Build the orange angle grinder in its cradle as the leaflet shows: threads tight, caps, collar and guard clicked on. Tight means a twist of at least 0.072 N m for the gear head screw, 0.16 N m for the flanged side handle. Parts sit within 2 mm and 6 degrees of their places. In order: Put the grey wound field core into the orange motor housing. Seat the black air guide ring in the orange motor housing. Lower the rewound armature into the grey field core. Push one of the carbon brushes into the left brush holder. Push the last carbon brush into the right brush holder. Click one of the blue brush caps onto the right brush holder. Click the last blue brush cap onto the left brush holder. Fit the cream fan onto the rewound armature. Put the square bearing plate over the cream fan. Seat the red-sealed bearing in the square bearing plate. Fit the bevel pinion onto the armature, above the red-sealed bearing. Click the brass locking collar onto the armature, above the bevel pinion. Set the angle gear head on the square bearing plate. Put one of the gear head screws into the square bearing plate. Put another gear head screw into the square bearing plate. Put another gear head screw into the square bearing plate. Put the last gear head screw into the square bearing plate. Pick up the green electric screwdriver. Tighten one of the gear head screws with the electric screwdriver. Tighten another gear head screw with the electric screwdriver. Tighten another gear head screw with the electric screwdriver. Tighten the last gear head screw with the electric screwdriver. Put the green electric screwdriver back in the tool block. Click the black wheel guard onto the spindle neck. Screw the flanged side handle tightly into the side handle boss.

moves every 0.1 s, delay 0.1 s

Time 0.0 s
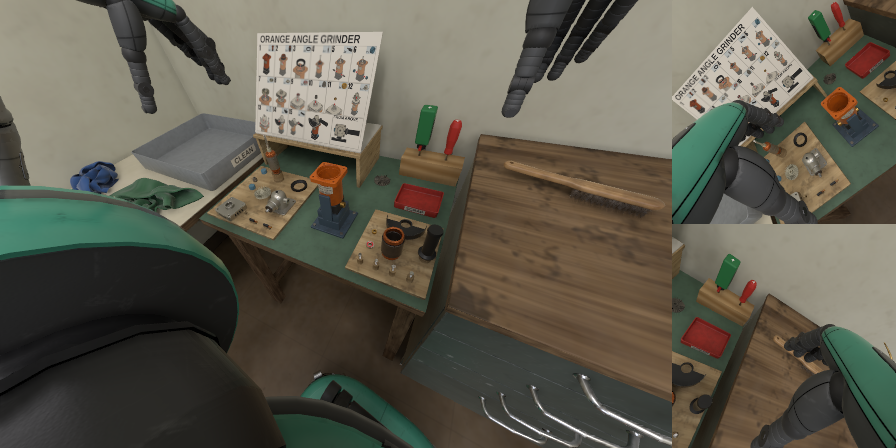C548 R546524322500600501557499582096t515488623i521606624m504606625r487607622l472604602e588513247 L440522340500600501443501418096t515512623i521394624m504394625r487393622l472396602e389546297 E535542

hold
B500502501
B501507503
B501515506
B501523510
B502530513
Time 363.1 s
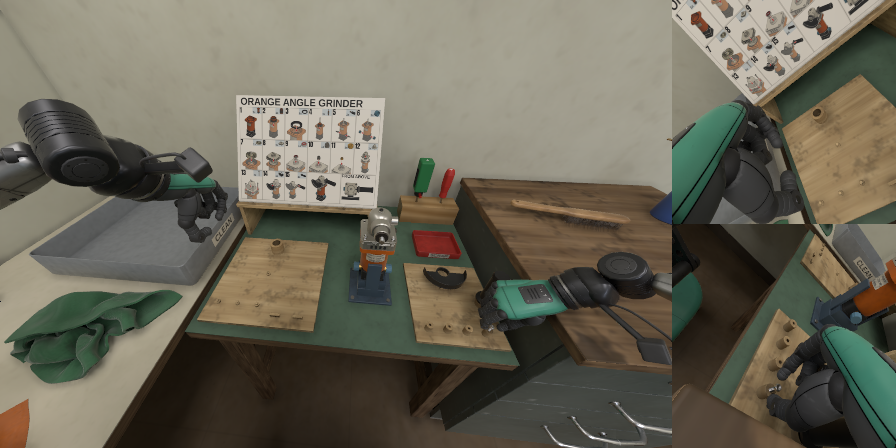C540 R579617308495599511401494509009t515530624i516564625m506544575r490540566l478539560e624535231 L439568328501600501492501400015t517474606i517431607m506456574r490460566l479461559e374546251 E500531

hold
Ri500496500
Rt499503500i500497500
Rt499501500m500500499r500500499l501500499
Rt500502500i500498500m500500498r500500498l501500498
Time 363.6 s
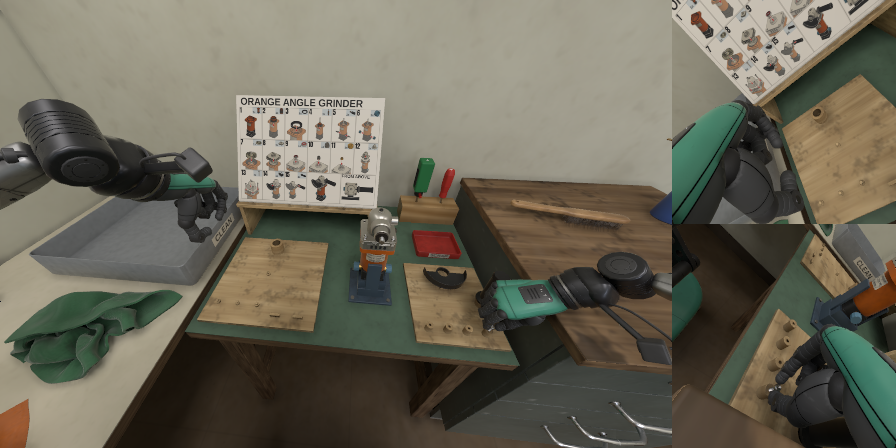C540 R579617308495599511401494509001t515535624i516558625m506544574r490540566l478539560e624535231 L439568328501600501492501400015t517474606i517431607m506456574r490460566l479461559e374546251 E500531

Rt500499500i500499500m501500500r500500499l501500500
Rt500502499i500497499m500500499l500500499
Rm500500499r500500499
Rt500502500m500500498r500500498l500501498
Rm500500498
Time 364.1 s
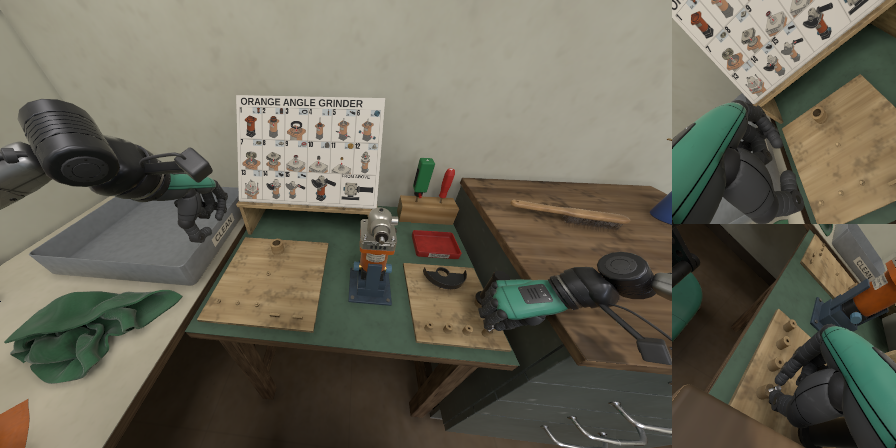C540 R579617308495599511401494509000t515535624i516556625m506544573r490540565l479539558e624535231 L439568328501600501492501400015t517474606i517431607m506456574r490460566l479461559e374546251 E500531

hold
Rr500501499
Rm500500499
Re500502498
hold
Re500502499
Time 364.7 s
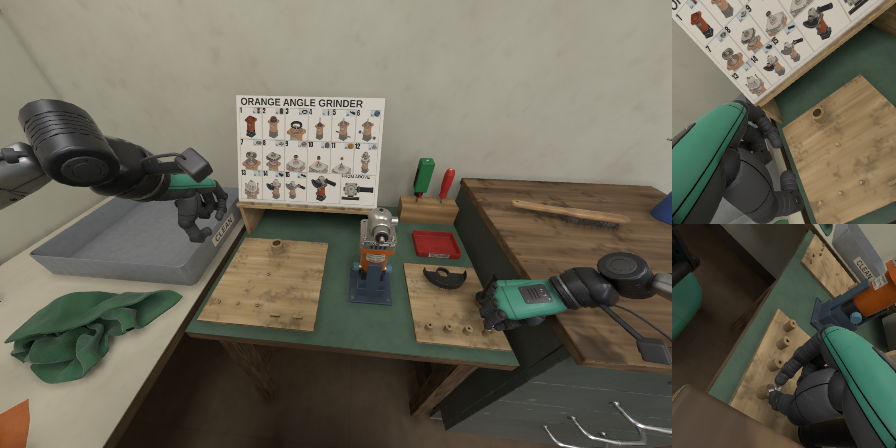C540 R579617308495599511401494509000t515535624i516556625m506544570r490541563l479540557e624536230 L439568328501600501491501400015t517474606i517431607m506456574r490460566l479461559e374546251 E500531

Re500501499
Re501499500
R501500500e501499500
Re500500498
Re500501499
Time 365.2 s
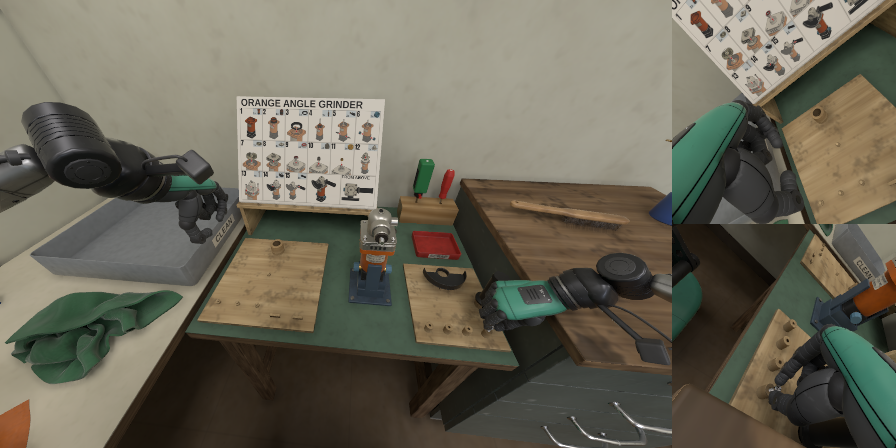C540 R579618308495599511401494509000t515535624i516556625m506544570r490541563l479540557e624536230 L439568328501600500492501400015t517474606i517431607m506456574r490460566l479461559e374546251 E500531

Rt501503499e500501499
R500500499500501500500i500499500e500503498 Le500500501
Re500502498
Rt500502500
Rt500501500i500497499
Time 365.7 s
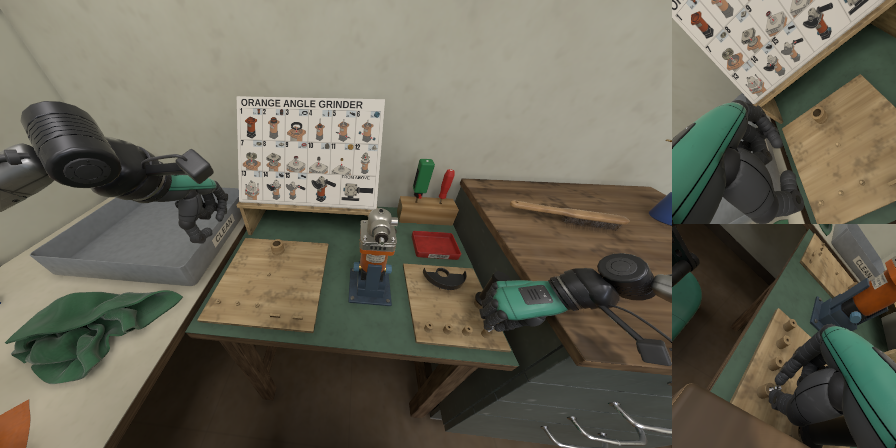C540 R579617308495599511401494510000t515536624i516557625m506544570r490541563l479540557e624537230 L439568328501600501492501400015t517474606i517431607m506456574r490460566l479461559e374546252 E500531

hold
hold
Rt500503499
hold
hold
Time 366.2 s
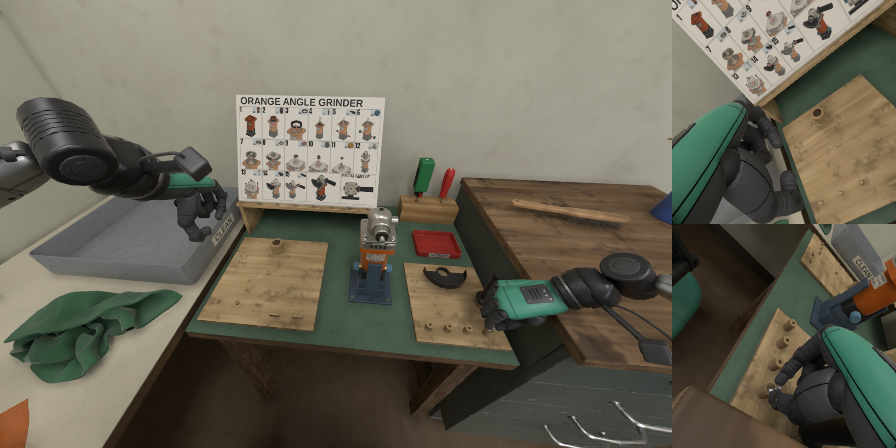C540 R579617307495599511401494510000t515535624i516556625m506544570r490541563l479540557e624536229 L439567328501600501492501400015t517474606i517431607m506456574r490460566l479461559e374546252 E500531

R500500500500500501500
hold
hold
R499500500
R499498500e499500500
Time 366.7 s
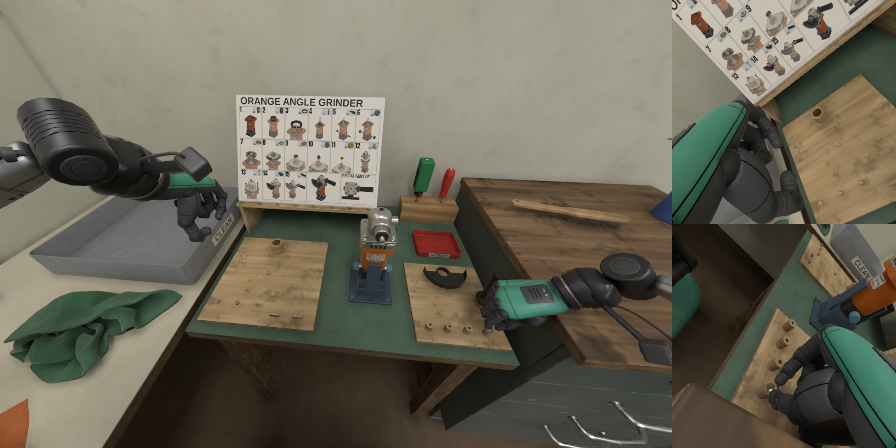C540 R579617307494599511401493510000t515536624i516556625m506544570r490541563l479540557e624537229 L439567328501600501492501400015t517474606i517431607m506456574r490460566l479461559e374546252 E500531

R500490500e500496497
R500481500e500502491 Le501501500
R498478500498503500500e500502492
R495472503497507500500e500501492
R491468505495511499500e500500494
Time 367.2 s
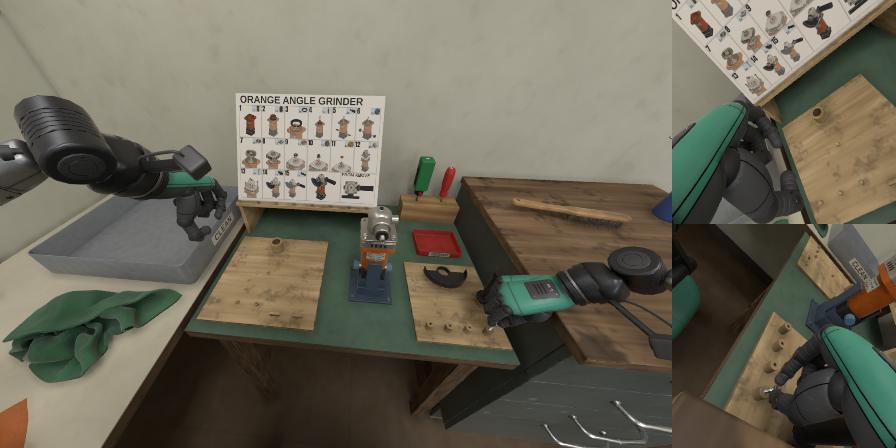C540 R579612307495599510401494511000t515536624i516556625m506544570r490541563l479540557e624536228 L439567327501600500492501400015t517474606i517431607m506456574r490460566l479461559e374546251 E500531

R489469507493515499500e500503496 Le501501500
R488472509493516499500
R486473510493516499500t500502500
R484474510493516499500t500499501i500503501m500499504r500499503l500499503
R485475511494516498500t500498501
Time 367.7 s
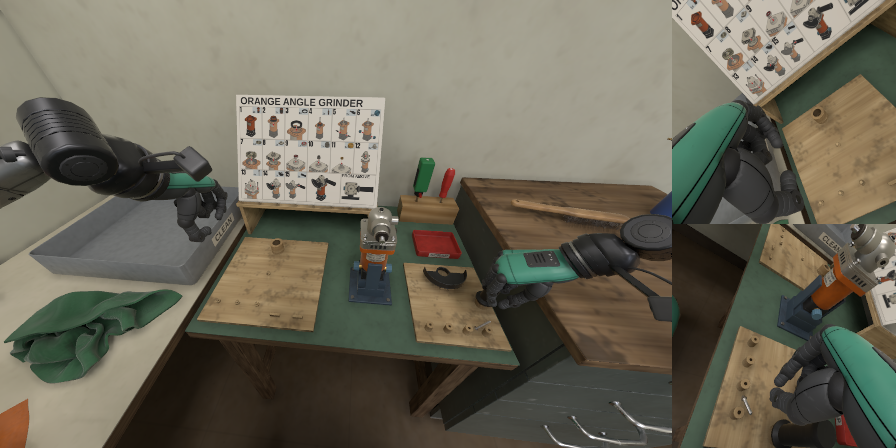C540 R574598311498600500407498536000t515538624i516554625m506544570r490541563l479540557e624536227 L439567328501600501492501400015t517474606i517431607m506456574r490460566l479461559e374546252 E500531

R490484506496510498500m500500502l500500502
R496494502m500501501
hold
hold
hold
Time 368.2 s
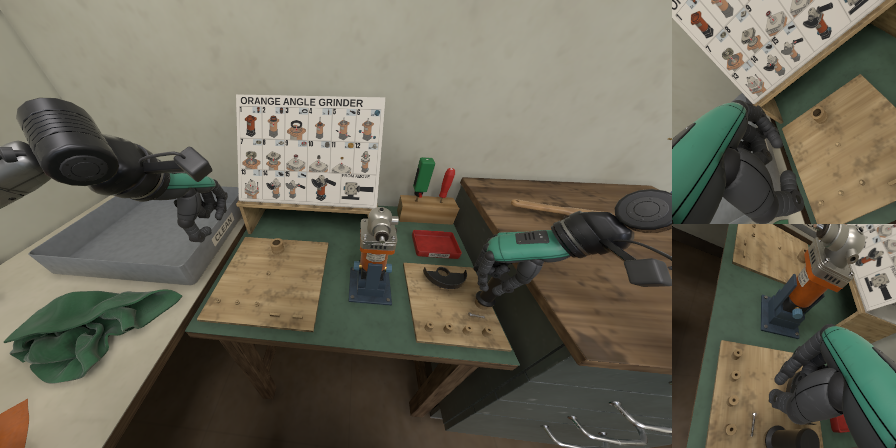C540 R570591313500600494413503549000t515536624i516557626m506544574r490540566l479539560e624536230 L439567328501600501492501400015t517474606i517431607m506456574r490460566l479461559e374546252 E500531

hold
Rt500497501i499504501
Rt499486503i498515503
Rt500472502i498534501
Rt501467500i498538497
Rt501467496i500524497
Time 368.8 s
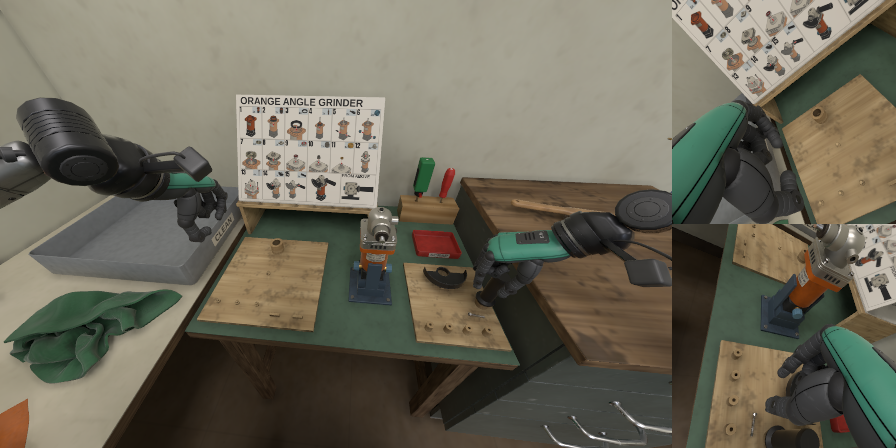C540 R570591313500600494413503549022t514522627i514575629m506544574r490540566l479539560e624536230 L439567328501600501492501400015t517474606i517431607m506456574r490460566l479461559e374546252 E500531

Rt500478496i501514497
hold
Rt500495499i501505499
Ri501503499
hold
